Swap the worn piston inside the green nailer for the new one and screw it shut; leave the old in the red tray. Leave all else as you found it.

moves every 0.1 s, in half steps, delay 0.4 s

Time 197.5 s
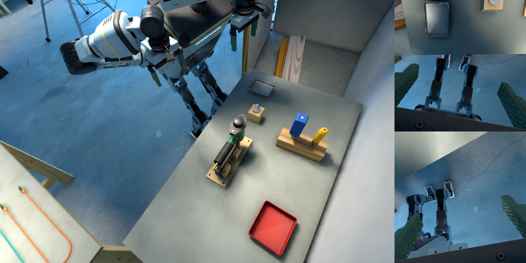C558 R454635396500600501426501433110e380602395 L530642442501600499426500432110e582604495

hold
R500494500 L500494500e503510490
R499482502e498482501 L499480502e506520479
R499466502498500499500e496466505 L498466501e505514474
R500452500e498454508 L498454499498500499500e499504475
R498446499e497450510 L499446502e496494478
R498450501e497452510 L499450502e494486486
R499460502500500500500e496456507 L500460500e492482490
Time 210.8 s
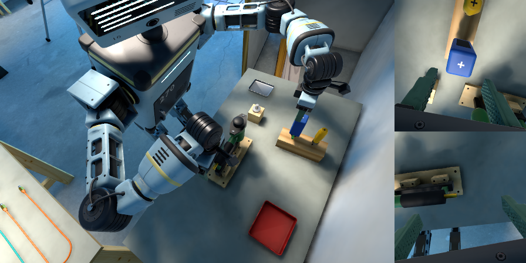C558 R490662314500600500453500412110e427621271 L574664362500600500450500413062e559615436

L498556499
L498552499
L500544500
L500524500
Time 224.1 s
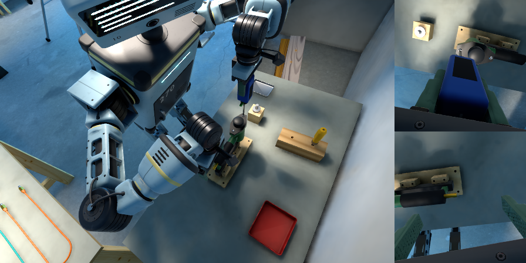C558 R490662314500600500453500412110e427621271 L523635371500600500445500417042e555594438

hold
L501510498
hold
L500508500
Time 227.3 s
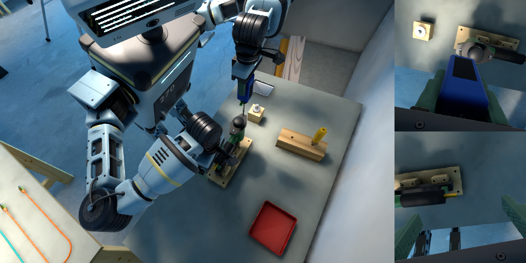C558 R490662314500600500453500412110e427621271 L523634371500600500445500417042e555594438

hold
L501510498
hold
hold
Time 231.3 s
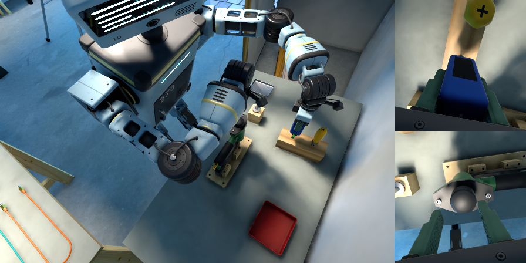C558 R517664362500600500453500412049e472620299 L576685361500600500451500413042e559624435

hold
hold
hold
hold
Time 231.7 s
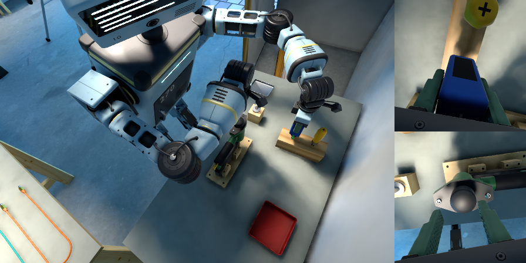C558 R517664362500600500453500412049e472620299 L576686361500600500451500413059e558625435

R499514498
R496528493499500502500
R498536493
R499538498
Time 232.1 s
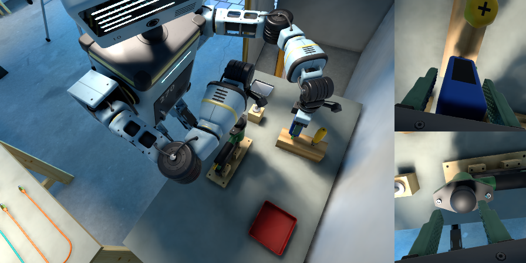C558 R517664362500600500453500412049e472620299 L576686361500600500451500413062e558625435

R500534500
R500528500
R500516500
hold
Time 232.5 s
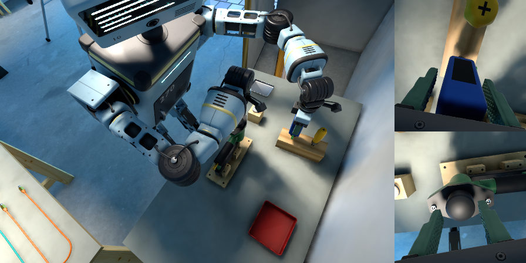C558 R516671361499600500453500412049e471624298 L576686361500600500451500413062e558625435

hold
R500500500500500500460
R500500500500500500460
R500500500500500500460
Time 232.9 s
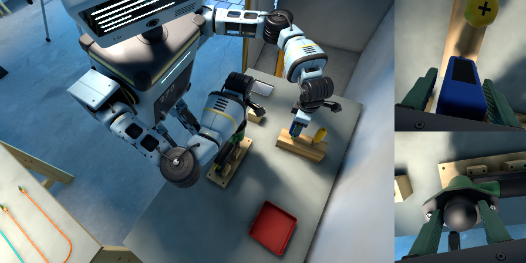C558 R516675361499600500453500412049e471626298 L576686361500600500451500413062e558625435

hold
hold
hold
hold
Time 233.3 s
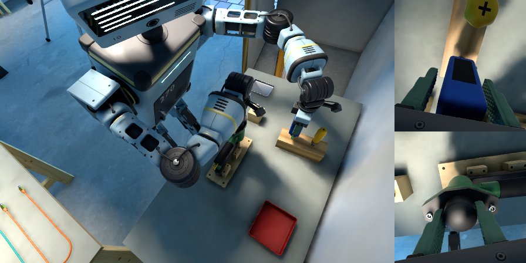C558 R516675361499600500453500412041e471626298 L576686361500600500451500413062e558625435

hold
R500494500
R500486500
R500488500
R500494500
R500496500
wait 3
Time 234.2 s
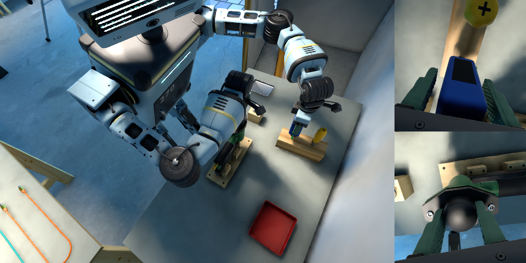C558 R516673361499600500453500412041e471625298 L576686361500600500451500413062e558625435

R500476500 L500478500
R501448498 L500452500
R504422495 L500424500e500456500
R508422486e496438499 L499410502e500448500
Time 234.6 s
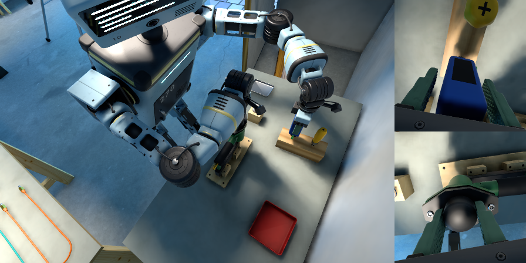C558 R516673361499600500453500412041e471625298 L576686361500600500451500413062e558625435

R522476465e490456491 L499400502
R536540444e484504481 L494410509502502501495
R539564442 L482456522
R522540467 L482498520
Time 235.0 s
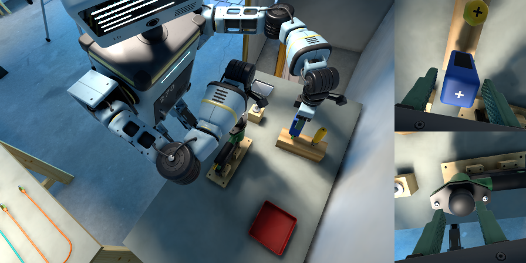C558 R518657358500600500453500412031e471615298 L576669361501600500451500413062e558616435

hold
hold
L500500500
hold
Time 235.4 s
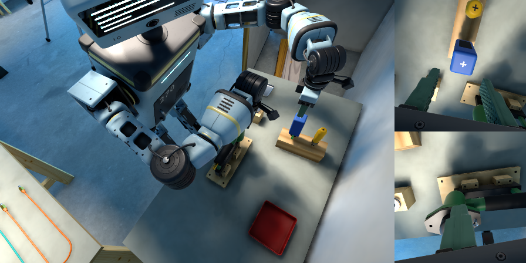C558 R524667349499600501453500412000e468618295 L573661364501600501450501414057e559611439

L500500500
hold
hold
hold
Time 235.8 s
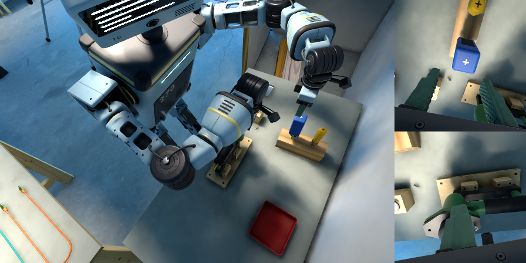C558 R524667349499600500453500412000e468618295 L573660364500600501450501413057e559611439

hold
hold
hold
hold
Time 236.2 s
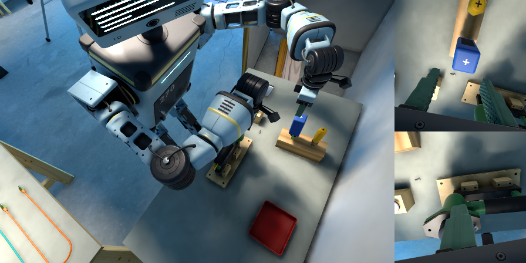C558 R524667349499600500453500412000e468618295 L573660364500600501450501413057e559611439

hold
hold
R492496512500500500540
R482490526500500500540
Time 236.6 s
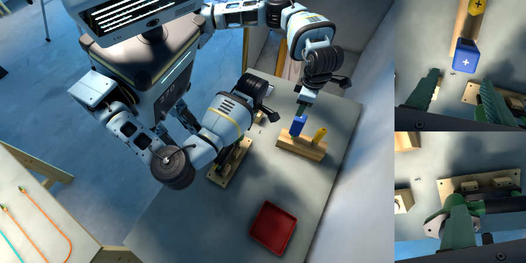C558 R524667349499600500453500412000e468618295 L573660364500600501450501413057e559611439

R475490539500500500540
R471494544500500500535
R473498538
R480500528500502500500
R489502516
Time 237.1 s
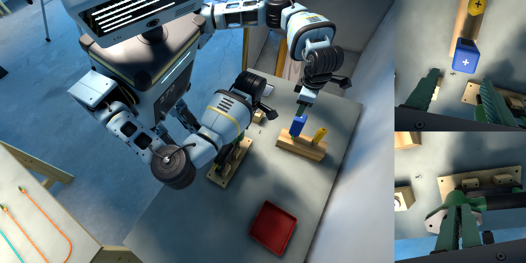C558 R521665353500600500452500412021e469617296 L573660364500600501450501413057e559611439

hold
R500500500
hold
R501502498500498500500
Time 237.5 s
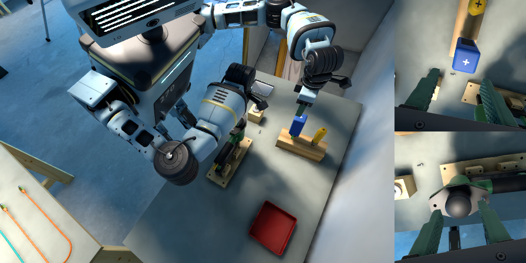C558 R516665360500600500452500412048e471617298 L573660364500600501450501413057e559611439

R502520501501494498500
R501538502501492498500
R502544501500494500500
R500540500
R500526500
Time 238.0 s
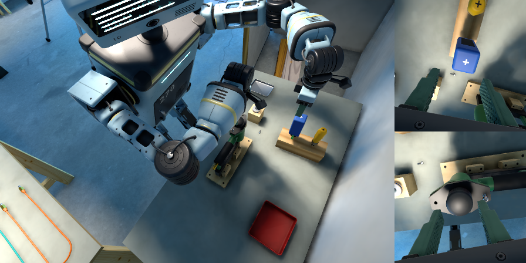C558 R516667361500600500454500411048e471618298 L573660364500600501450501413057e559611439

R500508500
hold
R500498500500500500460
R500500500500500500460
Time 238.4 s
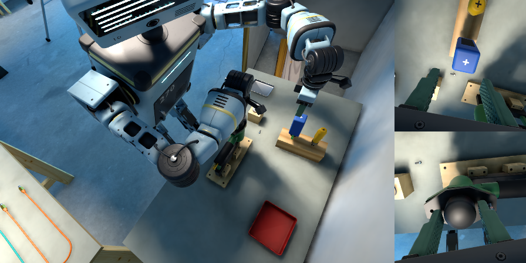C558 R516675361500600500456500410048e471623298 L573660364500600501450501413057e559611439

R500500500500500500460
R500500500500500500490
R500500500500500500490
R500500500500500500490
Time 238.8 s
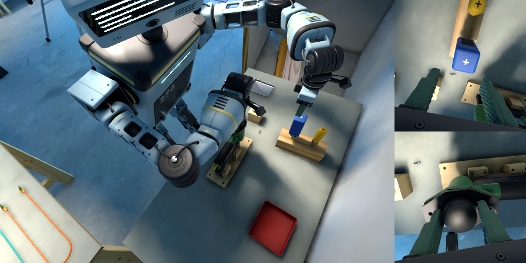C558 R516675361500600500456500410041e471623298 L573660364500600501450501413057e559611439

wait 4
R500492500
R500486500
R500488500
R500494500
R500496500
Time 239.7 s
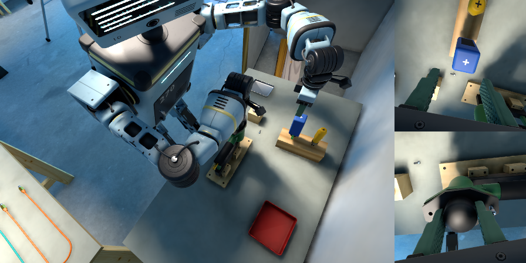C558 R516675361500600500456500410041e471622298 L573660364500600501450501413057e559611439

hold
hold
hold
R500476500 L488514515500502500479
